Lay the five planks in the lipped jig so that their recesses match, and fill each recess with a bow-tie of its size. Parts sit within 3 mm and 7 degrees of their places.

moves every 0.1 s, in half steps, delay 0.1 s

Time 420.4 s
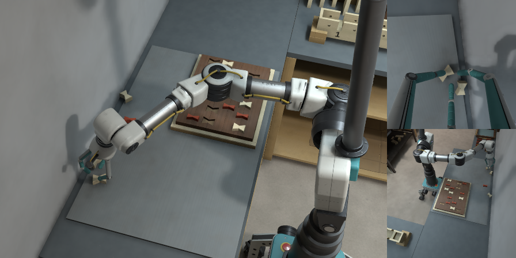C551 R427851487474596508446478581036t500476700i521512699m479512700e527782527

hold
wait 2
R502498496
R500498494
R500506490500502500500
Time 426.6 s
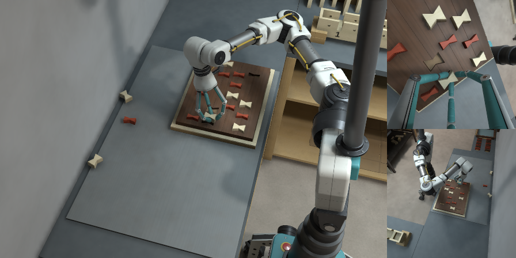C551 R526847546521596482522478405017t500485699i514508699m487507699e592786601

R496506494500496502500
R500512496
R502512498
R502510498
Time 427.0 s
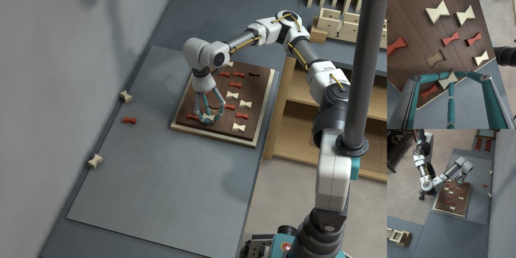C551 R525848545520596483525478406017t500485699i514508699m487507699e591787601

hold
Rm512491495
hold
hold
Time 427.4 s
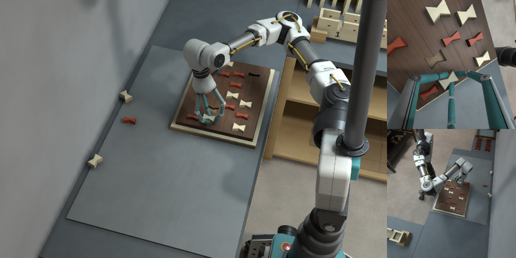C551 R525849546520596483525478406017t500485699i515508699m488507699e591787601

hold
Rt500505499i493496498m506495498
Rt500499500i500500501m500500501
Ri501500500m499500500
Rt500498500i501500499m499500499
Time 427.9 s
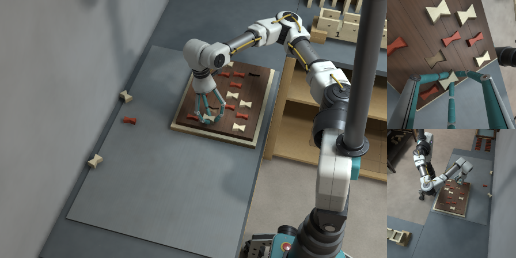C551 R525849546520596483525478406019t500485699i515509700m487508699e591787601

Rt500497500i501500499m499500499
hold
hold
Rt500496502
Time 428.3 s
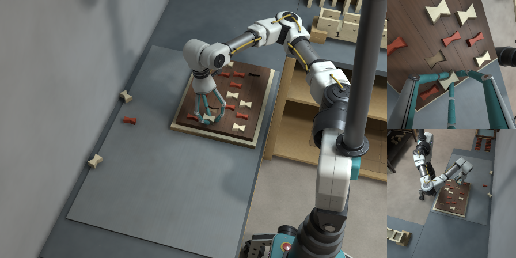C551 R525849546520596483525478406021t500485698i517509699m486508699e591787601

hold
R502498496t500495502
R502492496
R502482498t500495502
R500470498t500496501
R500460498t500499500m499501500
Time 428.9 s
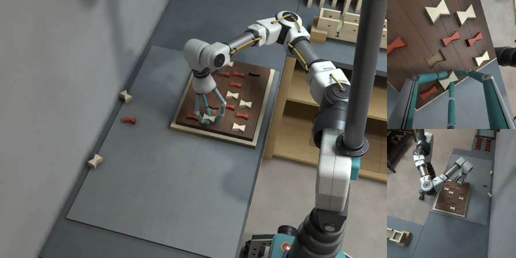C551 R525848545520596483525478406024t500481700i517509699m486508699e591787601

R502464496t500501499m498501500
R502474496
R502484498t500501500
hold
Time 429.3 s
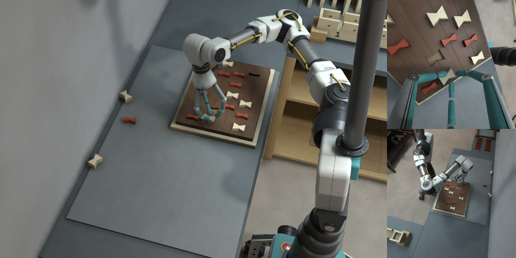C551 R525843545520596483525478406025t500481699i517509699m484509699e590785601

hold
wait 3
R502496498t500495500i504503500m495503500
R502494498
R502490496500500502500
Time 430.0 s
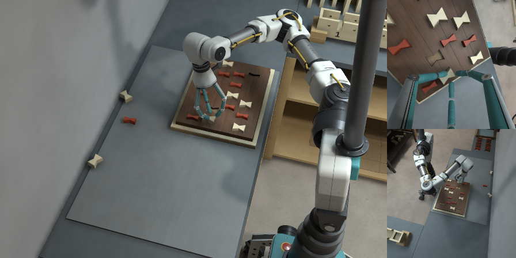C551 R525842545520596483525478406028t500480699i518510699m483510699e590785601

R502488496502500506500
R506488496506502512500
R508490496512502518500
R512494494516502524500e534492509
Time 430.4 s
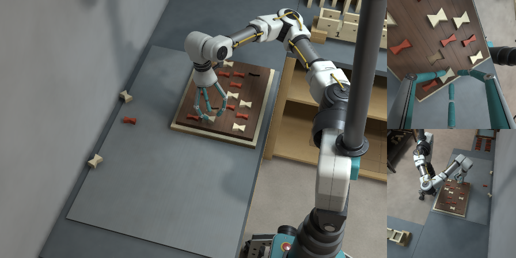C551 R525840545516597485526481405036t500476699i521512699m479512699e593784601

R512496492519502528500
R512498494517502528500
R510500494514502524500
R506504496510500516500
